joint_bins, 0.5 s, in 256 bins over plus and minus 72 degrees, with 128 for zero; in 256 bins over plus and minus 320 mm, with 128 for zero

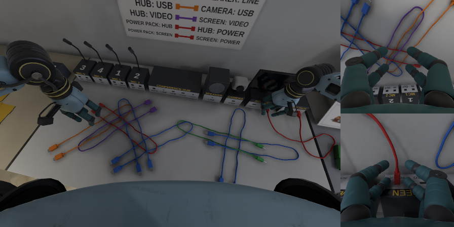R joints 79 80 -97 96 86 -71 -62, 437 -449 43, 3 0 -100, 20 98 0, 26, tips 18 -21 131, 19 21 131, -19 20 131, -19 -20 131. L joints 119 82 -119 135 -87 88 125, 342 284 161, -1 1 -100, 29 96 1, 32, tips 19 24 131, 19 -24 131, -19 -24 131, -19 24 131. Torso joints 666. Base. Head 0 60. Camera 120 0 569, 50 0 -87, 0 -100 0

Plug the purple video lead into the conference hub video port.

139 152 140 163 132 103 132 61 128 128 128 128 129 128 128 129 128 128 127 128 114 78 129 102 132 105 114 75 128 128 128 128 128 128 128 128 128 128 128 128 128 128 128 128 128 128
